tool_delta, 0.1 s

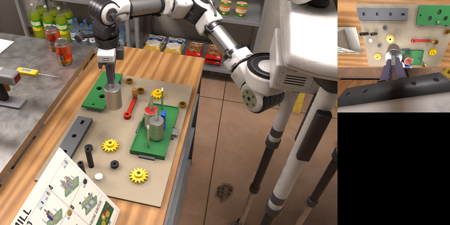R -163 621 820, -1 100 0, -2 0 100, 11. Base. Camera 938, 2 68 73, 100 -3 0

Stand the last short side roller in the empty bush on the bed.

R447534484500500493489
